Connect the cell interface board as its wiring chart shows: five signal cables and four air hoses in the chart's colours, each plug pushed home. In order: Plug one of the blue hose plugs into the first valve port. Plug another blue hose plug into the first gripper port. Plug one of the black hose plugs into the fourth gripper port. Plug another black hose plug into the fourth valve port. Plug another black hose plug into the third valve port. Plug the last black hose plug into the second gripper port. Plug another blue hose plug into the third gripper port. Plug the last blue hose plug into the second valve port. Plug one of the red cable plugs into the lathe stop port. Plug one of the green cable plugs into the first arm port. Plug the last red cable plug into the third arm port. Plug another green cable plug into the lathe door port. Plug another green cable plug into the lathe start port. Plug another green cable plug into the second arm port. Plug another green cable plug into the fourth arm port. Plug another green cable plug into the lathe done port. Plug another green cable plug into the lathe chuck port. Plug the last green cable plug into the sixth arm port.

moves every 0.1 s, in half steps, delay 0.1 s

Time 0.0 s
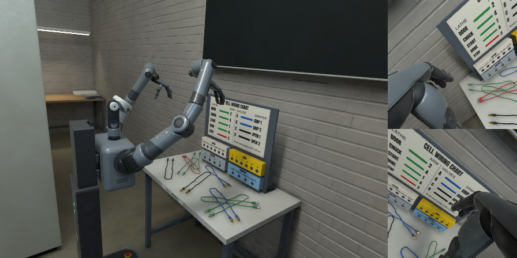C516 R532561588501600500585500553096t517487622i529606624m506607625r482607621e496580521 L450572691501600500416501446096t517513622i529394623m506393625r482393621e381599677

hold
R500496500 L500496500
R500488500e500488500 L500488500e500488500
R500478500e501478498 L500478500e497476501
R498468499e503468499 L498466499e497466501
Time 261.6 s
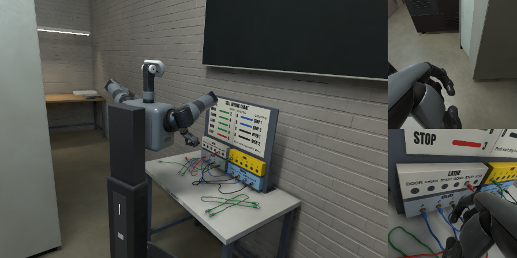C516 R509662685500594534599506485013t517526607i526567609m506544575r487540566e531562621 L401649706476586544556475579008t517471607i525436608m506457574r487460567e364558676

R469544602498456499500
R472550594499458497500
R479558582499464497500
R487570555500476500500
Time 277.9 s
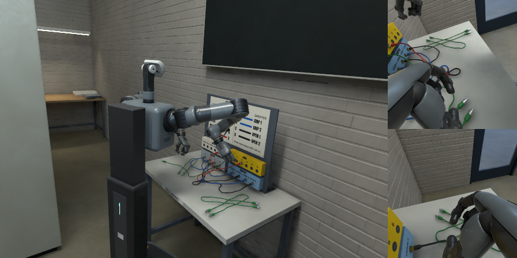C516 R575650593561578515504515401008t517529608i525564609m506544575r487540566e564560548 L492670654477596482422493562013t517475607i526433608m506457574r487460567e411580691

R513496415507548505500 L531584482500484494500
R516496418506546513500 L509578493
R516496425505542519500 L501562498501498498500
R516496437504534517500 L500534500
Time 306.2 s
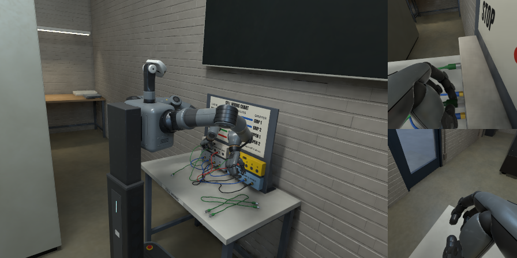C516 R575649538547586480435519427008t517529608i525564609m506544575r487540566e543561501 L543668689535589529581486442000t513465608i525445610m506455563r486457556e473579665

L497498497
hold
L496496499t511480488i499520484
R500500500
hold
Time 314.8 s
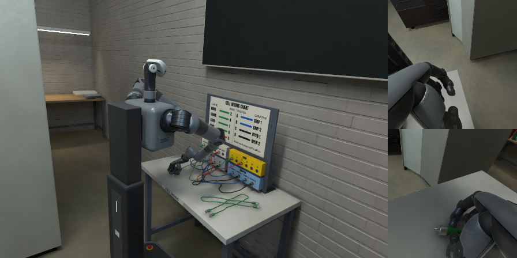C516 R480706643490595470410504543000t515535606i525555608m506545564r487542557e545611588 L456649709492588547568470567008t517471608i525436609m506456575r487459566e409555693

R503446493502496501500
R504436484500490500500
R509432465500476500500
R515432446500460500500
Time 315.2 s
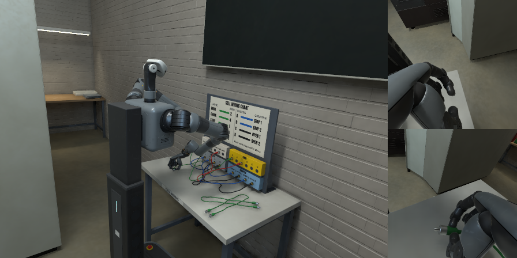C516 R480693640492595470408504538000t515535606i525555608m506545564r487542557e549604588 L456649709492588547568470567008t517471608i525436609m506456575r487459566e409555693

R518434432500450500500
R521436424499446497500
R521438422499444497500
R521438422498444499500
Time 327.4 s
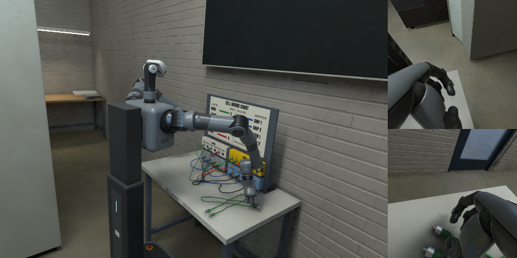C516 R603698553528595511486516402013t517526608i526567609m506544575r487541567e563579533 L456649709492588547568470567008t517471608i525436609m506456575r487459566e410554692

R500530500
R499516502
hold
hold
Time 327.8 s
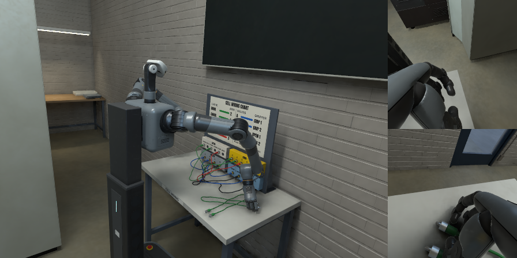C516 R604705553529595514486519403013t517526608i526567609m506544575r487541567e564584535 L456649709492588547568470567008t517471608i525437609m506456575r487459566e410554692

hold
hold
hold
R499498497497500501500t500503500i500497500
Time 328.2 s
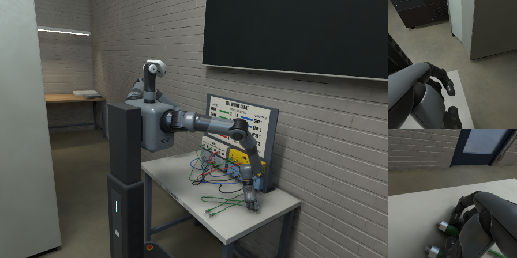C516 R604705553529595514486519403013t517526608i526567609m506544575r487541567e564584535 L456649709492588547568470567008t517471608i525436609m506456575r487459566e410554692

R500496496493500502500t500506500i499495500
R499496497491500501500i499495500
R499500497491500501500i499495500
R499502497493500502500i499495500
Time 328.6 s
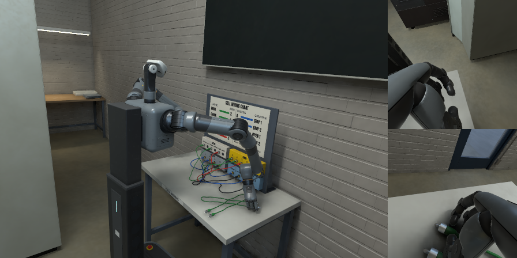C516 R604704553528596510486514402005t517531608i525562609m506544575r487541567e564584536 L456649709492588547568470567008t517471608i525436609m506456575r487459566e410554692

R499502497493500502500i499494499
R501500498491500501500t500501499i499494499
R499500497491500501500i500497500
R498502499491500501500t501506497i499495497m500500499r500500498
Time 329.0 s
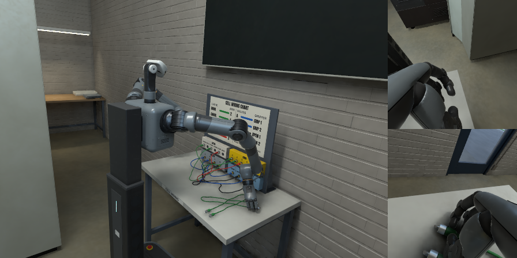C516 R604704552527596504486508401002t517531608i525556609m506544575r487541567e564585538 L456649709492588547568470567008t517471608i525436609m506456575r487459566e410554692

R501502498493500502500t502514493i499489492m500500497r500500497
R501502498496500500500t503519490i499484488r500500497
Rm500500497r500500497
Rt504520490i499482488m500500497r500500497
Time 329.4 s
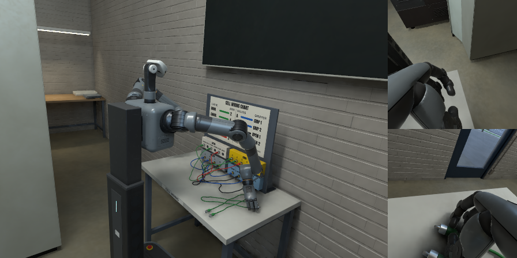C516 R604705551526596500486504401000t516533607i525555609m506544572r487541564e564587540 L456649709492588547568470567008t517471608i525436609m506456575r487459566e410554692

Rm500500497r500500497
Rm500500497r500500497
Ri499482487m500500497r500500497
hold
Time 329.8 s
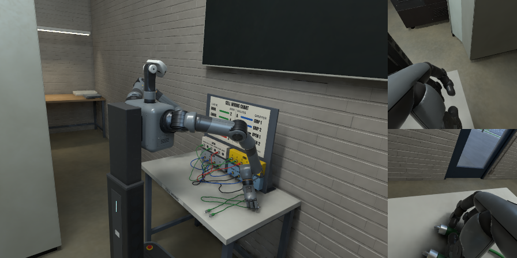C516 R604705551526596500486504401000t516534608i525555609m506544568r487541560e564587540 L456649709492588547568470567008t517471608i525436609m506456575r487459566e410554692

Rm500500497r500501498
hold
hold
Rm500501498r500501499
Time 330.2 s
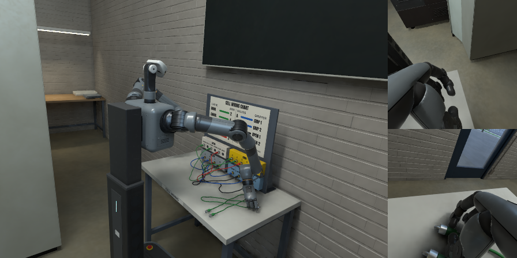C516 R604705551526596500486504401000t516534608i525555609m506544565r487542558e564587540 L456649709492588547568470567008t517471608i525436609m506456575r487459566e410554692

R499502497
hold
hold
hold
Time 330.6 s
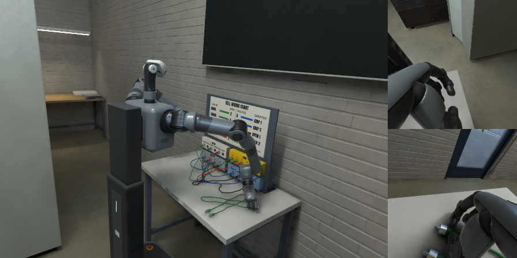C516 R604705551527596500486504401000t516534608i525555609m506545563r486542557e564587540 L456649709492588547568470567008t517471608i525436609m506456575r487459566e410554692

hold
hold
hold
R500480500
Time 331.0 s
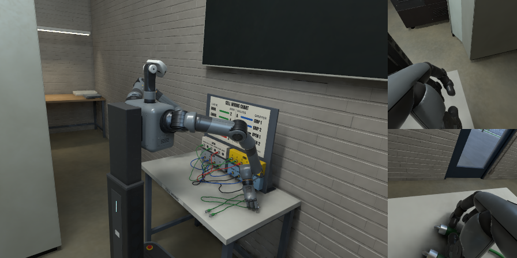C516 R604705551526596500486504401000t516534608i525555609m506545563r486542557e564587540 L456649709492588547568470567008t517471608i525436609m506456575r487459566e410554692

R500456500
R502434501
R500422500
R497412503500498500500e490440466
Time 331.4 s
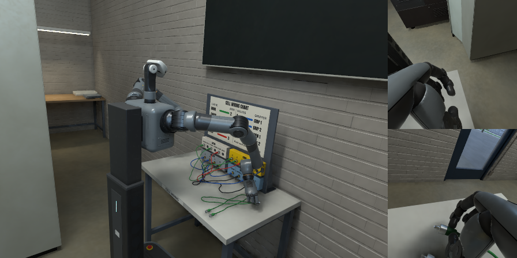C516 R604694551527596500486504401000t516534608i525555609m506545563r486542557e564580536 L456649709492588547568470567008t517471608i525436609m506456575r487459566e410554692

R491410507500496500500
R483408517502492501500
R474408524502490501500
R461408534504486501500
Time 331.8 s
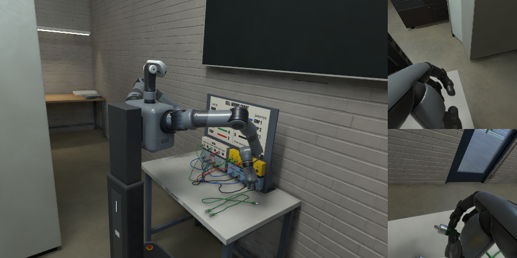C516 R601674554526596503490505401000t516534608i525555609m506545563r486542557e561568527 L456649709492588547568470567008t517471608i525436609m506456575r487459566e410554692

R452410546504482500500
R447416559506478500500
R445426571506474502500
R449448583507472503500t506519490i499481486
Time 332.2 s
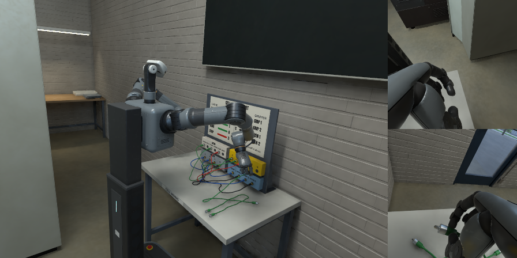C516 R590656565525596511505510401000t516534608i525555609m506545563r486542557e555561518 L456649709492588547568470567008t517471608i525437609m506456575r487459566e410554692

R454472596509470504500e513484539
R466500605509470504500
R477522605507472503500
R492538593506478502500
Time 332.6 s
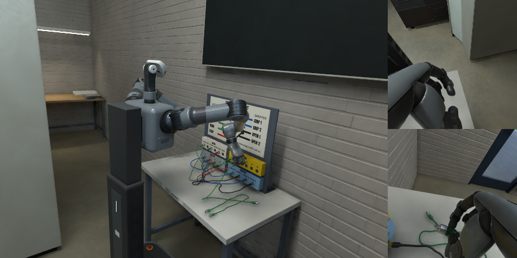C516 R581652587520596522526516405000t516534608i525555610m506545563r486542557e557558525 L456649709492588547568470567008t517471608i525436609m506456575r487459566e410554692

R505548575506486502500
R515554555504492501500
R522554538
R522546528
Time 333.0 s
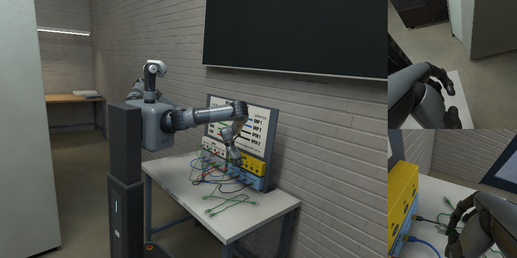C516 R583662602517595525535518408000t516534608i525555610m506545563r486542557e563562542 L456649709492588547568470567008t517471608i525436609m506456575r487459566e410554692

R518534520
R509518510
hold
hold
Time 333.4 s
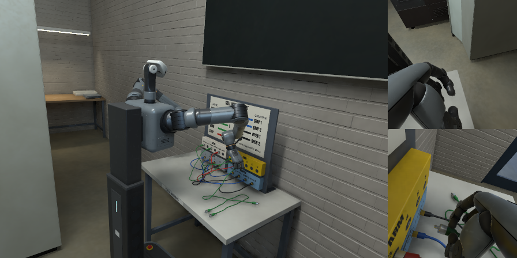C516 R586668606517595526535518408000t516534608i525555610m506545563r486542557e564567549 L456649709492588547568470567008t517471608i525437609m506456575r487459566e410554692

hold
R500500500
hold
R509502505502498501500
R521502517499492502500
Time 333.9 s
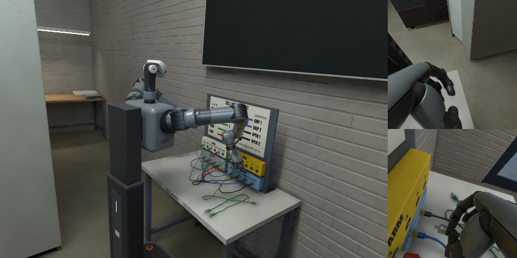C516 R586668606517595526535519408000t516534608i525555610m506545563r486542557e564567549 L456649709492588547568470567008t517471608i525436609m506456575r487459566e410554692

R532502523498488506500
R533504526498488506500
R530504522499492504500
R523502518
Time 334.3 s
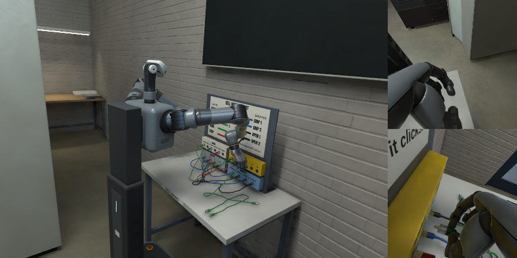C516 R592669610512596526541519411000t516534608i525555610m506545563r486542557e564568551 L456649709492588547568470567008t517471608i525436609m506456575r487459566e410554692

R515498512503502497500
R506496507510510491500
R505494504515514489500
R502492505515516489500i499481484e498488493
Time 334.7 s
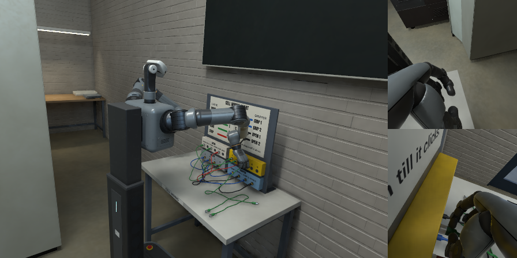C516 R595670612514595528540520410000t516534608i525555610m506545563r486542557e564569553 L456649709492588547568470567008t517471608i525437609m506456575r487459566e410554692

R502490505516518487500
R503488503516518487500
R503486503514512491500 L497500501
R503488503508506495500
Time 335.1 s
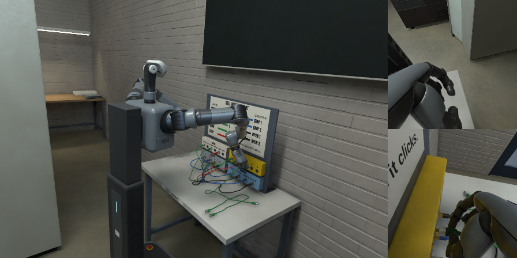C516 R595669613526590535531527409000t514534608i525555610m506545563r486542557e564568551 L456649709492588547568470567008t517471608i525436609m506456575r487459566e410554692

hold
L500500500
R503492503
hold
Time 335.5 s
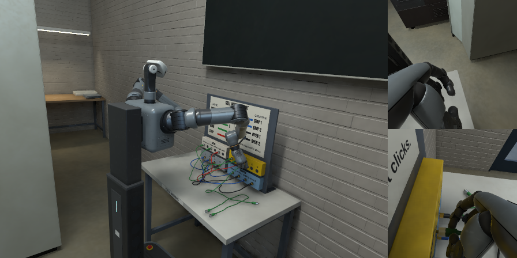C516 R596668613528589537529529409000t514534608i525555610m506545563r486542557e564568551 L456649709492588547568470567008t517471608i525436609m506456575r487459566e410554692

Rt509519489 L500500500
R505494504
R510494508
R513496511
R516496515
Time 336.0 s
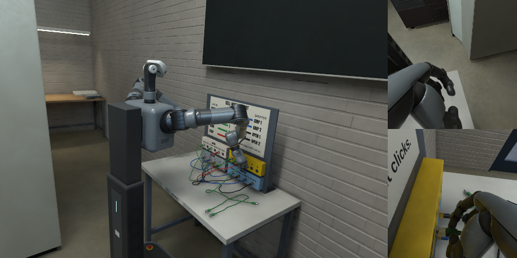C516 R596668613528589537529529409000t514534608i525555609m506545563r486542557e564568551 L456649709492588548568470567008t517471608i525437609m506456575r487459566e410554692

R517496517
R518496520t506519489i499482487
R516496519
R514494518
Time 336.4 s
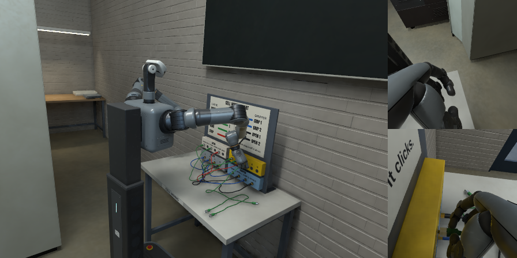C516 R596669613528589537529529409000t513534608i525555609m506545563r486542557e564569552 L456649709492588548568470567008t517471608i525436609m506456575r487459566e410554692

L500502504
hold
hold
L501502503
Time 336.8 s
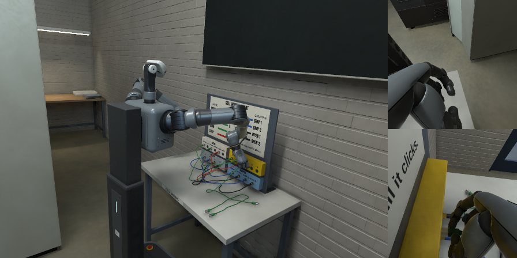C516 R597668614528588537528529409000t511535607i525556610m506545563r486542557e564569552 L456649709492588548568470567008t517471608i525436609m506456575r487459566e410554692

R506496511
R503496508
R500496504
R497496501 L501502503
R496496499 L502502501
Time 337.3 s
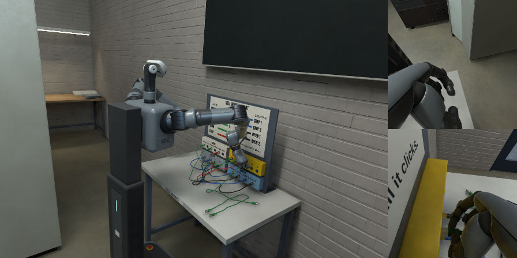C516 R597669614529588537529529409000t512535607i525556610m506545563r486542557e564569552 L456649709492588547568470567008t517471608i525436609m506456575r487459566e410554692

hold
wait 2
Rt504509495i499490493
Rt499500500i500499500
Rt500499500i500501500
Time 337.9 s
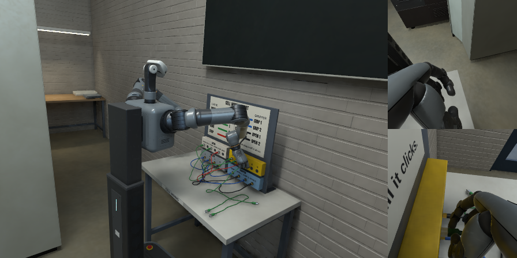C516 R597669614529588538529530409000t512535608i525555610m506545563r486542557e564568551 L456649709492588547568470567008t517471608i525436609m506456575r487459566e410554692

Rt500498500i500502500
R498500499t500497500i500502499
Rt500497500i500503499
Rt503494500i501507499m500499504r500499504
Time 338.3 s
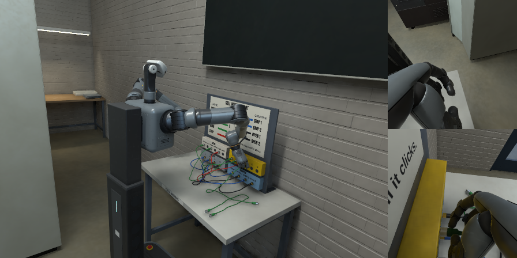C516 R597668614529588538529530409002t511533608i525558610m506545563r486542557e564568551 L456649709492588547568470567008t517471608i525436609m506456575r487459566e410554692

Rt504497500i500505499m500498507r500499505
Rt504498500m500498507r500499505
Rt503500500m500500506r500499505
Rm500501505r500499505
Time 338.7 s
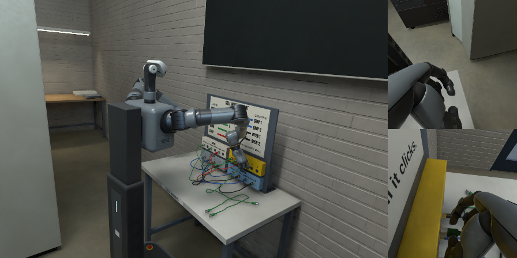C516 R597668614529588538529530409008t515529608i525563609m506543570r487541562e564568551 L456649709492588547568470567008t517471608i525437609m506456575r487459566e410554692

hold
R500498500
R500496500
R499488497
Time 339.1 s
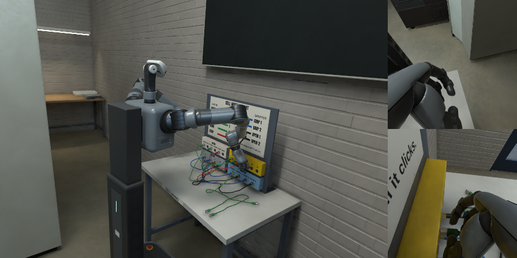C516 R597668614529588538529530409008t517529607i525563609m506544574r487540566e564568551 L456649709492588547568470567008t517471608i525436609m506456575r487459566e410554692

R495480492
R489468483
R480456473
R468450462
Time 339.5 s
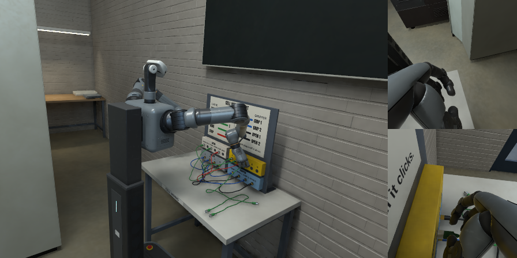C516 R596664612529588538529530409008t517529607i525563609m506544574r487540567e564566548 L456649709492588547568470567008t517471608i525437609m506456575r487459566e410554692

R451452449
R443460435500508496500
R446468423500518489500e482478442
R458478415499528485500
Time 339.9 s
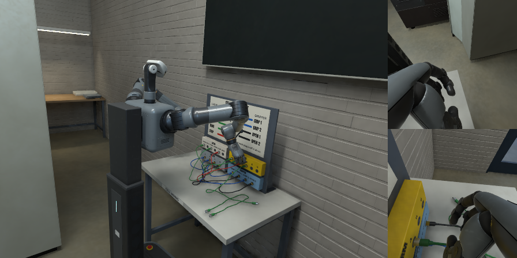C516 R586654602531587538527530409008t517529607i525563609m506544574r487540567e561560535 L456649709492588547568470567008t517471608i525436609m506456575r487459566e410554692

R471488414499536480500
R482496414498542478500
R488498414498546478500
R491500413498548482500
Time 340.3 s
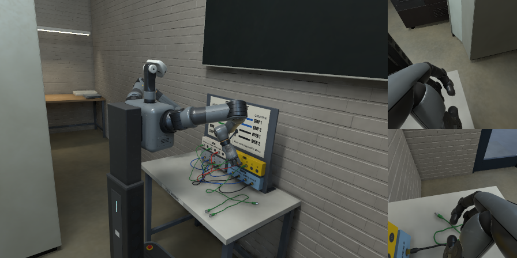C516 R579650583551582528508527404008t517529607i525564609m506544574r487540567e557558524 L456649709492588547568470567008t517471608i525436609m506456575r487459566e410554692

R490500410497548490500
R492498409498548499500
R494496410498548506500
R496496411498548512500
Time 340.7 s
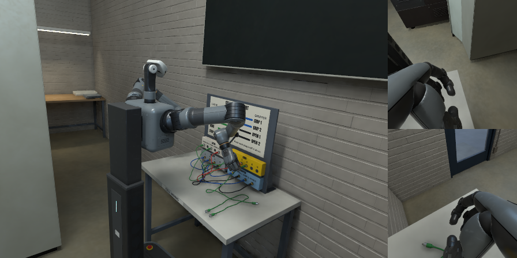C516 R578650563563577506476527407008t517529607i525564609m506544574r487540567e553560515 L456649709492588547568470567008t517471608i525436609m506456575r487459566e410554692

R497496413498546516500
R498496422498542516500
R498498437499534515500
R499498459500522511500
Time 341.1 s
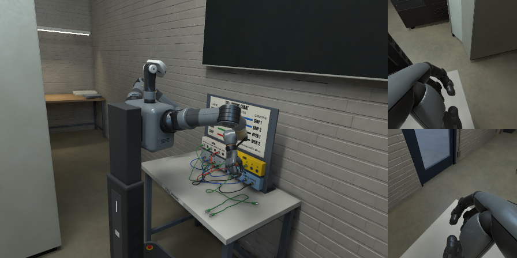C516 R576649543553583485443522420008t517529607i525564609m506544575r487540567e545560503 L456649709492588547568470567008t517471608i525436609m506456575r487459566e410554692

R500498483500510504500
R501500496
hold
hold
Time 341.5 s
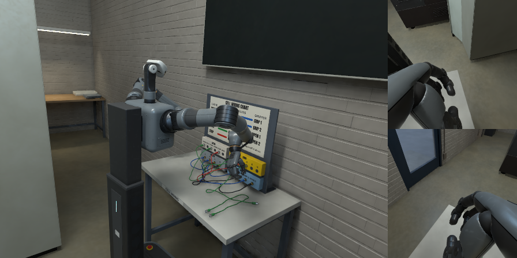C516 R576649538547586480435519427008t517529607i525564609m506544575r487540567e543561500 L456649709492588547568470567008t517471608i525436609m506456575r487459566e410554692

B500500496
B500500484
B500500466
R500500496 L503498499 B500500449
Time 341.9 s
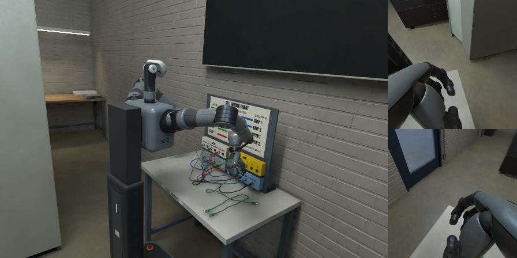C516 R575649536547586479434519428008t517529607i525564609m506544575r487540567e542561499 L458649709493588547569470566008t517471608i525436609m506456575r487459566e412554693

L505498498500502500500 B500500438
L506498496 B500500433
B500500434
B500500441
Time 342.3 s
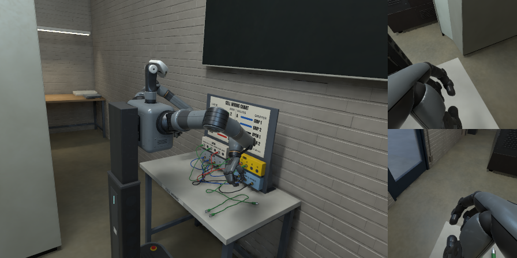C516 R567649512543586471422519440008t517529607i525564609m506544575r487540567e528561482 L483649703502588548580470552008t517471608i525436609m506456575r487459566e434554695

B500500453
L497500503 B500500468
L497500503 B500500485
R500498504 L497500503
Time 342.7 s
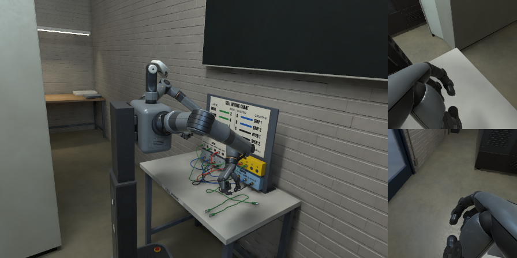C516 R557649493538586466414519452008t517529607i525564609m506544575r487540567e513561469 L502649695509588547587470540008t517471608i525437609m506456575r487459566e452554695

hold
hold
hold
R501502498
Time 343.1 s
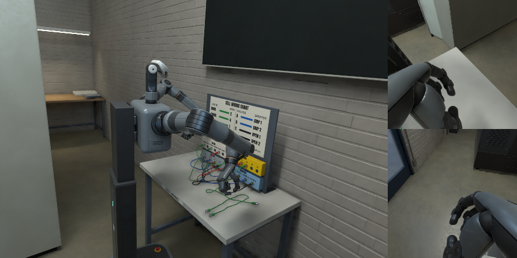C516 R557649493538586465414519453008t517529607i525564609m506544575r487540567e513561469 L502649695509588547587470539008t517471608i525436609m506456575r487459566e453554695

hold
R500500500
hold
hold
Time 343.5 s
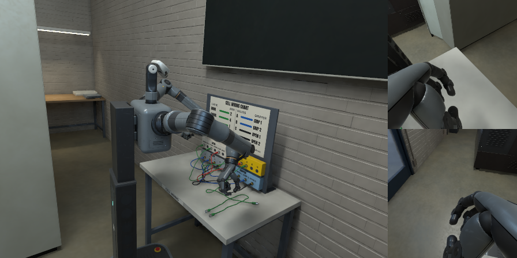C516 R557649493538586465414519453008t517529607i525564609m506544575r487540567e513561469 L502649695509588547587470539008t517471608i525436609m506456575r487459566e452554695

L509498471499490502500t500502500i500498500
L518498436497478501500t500503500i500496500
L527496408497468501500
L533496393495462502500
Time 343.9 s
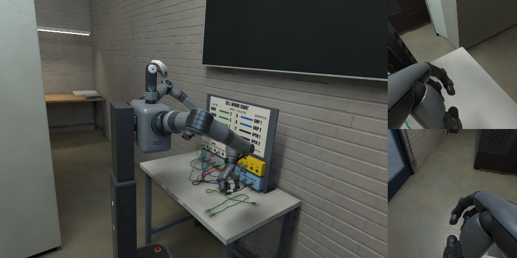C516 R557649493538586465414519453008t517529607i525564609m506544575r487540567e513561469 L504649688505588547584471547011t517473608i526435609m506456575r487459566e456555694

L534496384494460504500e558510477
L534498384495460502500e557510475
L534500384493458502500e550514476
L532504384493458502500
